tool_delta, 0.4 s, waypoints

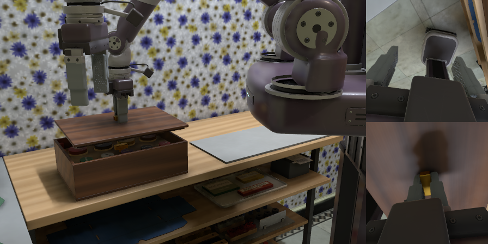R -189 311 1067, -2 100 2, -50 -3 87, 16. L -170 145 668, 0 100 0, 15 0 99, 94. Camera 484, 0 29 96, 100 1 0

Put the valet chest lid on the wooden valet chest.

R511490521500501500485 L500500500500500500500
